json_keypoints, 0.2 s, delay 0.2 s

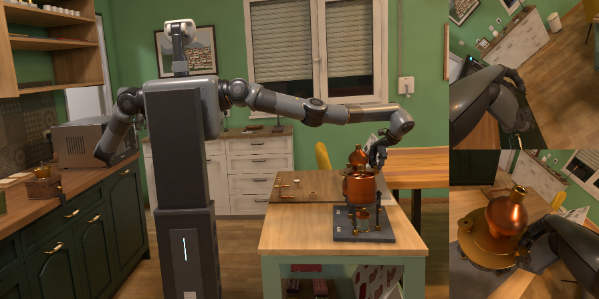R 180 -756 1006, -5 13 -99, 93 37 0, 20, tips 17 28 123, 25 64 124, 6 66 124, -13 40 66. L 521 351 1167, 0 0 -100, -100 9 0, 17, tips 17 -23 108, 26 -69 109, 6 -44 75, -13 -40 67. Base. Camera -1575 -388 1464, 97 15 -20, 13 -99 -8
{"right": {"points": [185.7, -772.7, 1124.6, 161.0, -763.9, 1005.7, 198.5, -749.1, 1005.9], "thumb": [16.7, 28.2, 122.9], "index": [25.1, 64.3, 124.1], "middle": [5.6, 65.7, 124.0], "ring": [-13.1, 40.1, 66.4]}, "left": {"points": [521.8, 351.2, 1287.3, 503.2, 353.0, 1167.3, 539.8, 349.8, 1167.2], "thumb": [17.3, -23.3, 108.1], "index": [26.0, -69.2, 108.7], "middle": [5.6, -44.0, 74.7], "ring": [-13.1, -40.4, 66.5]}, "base": [0.0, 0.0, 0.000]}

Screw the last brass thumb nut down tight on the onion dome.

{"right": {"points": [174.7, -783.6, 1125.4, 167.3, -755.1, 1008.6, 187.8, -756.9, 1008.7], "thumb": [20.9, 61.2, 109.1], "index": [24.1, 48.4, 118.5], "middle": [5.6, 50.0, 116.9], "ring": [-13.1, 40.1, 62.8]}, "left": {"points": [521.3, 351.3, 1287.5, 502.8, 353.2, 1167.5, 539.4, 350.0, 1167.4], "thumb": [17.4, -22.6, 108.1], "index": [26.0, -68.7, 108.6], "middle": [5.6, -44.0, 74.8], "ring": [-13.3, -40.2, 66.0]}}
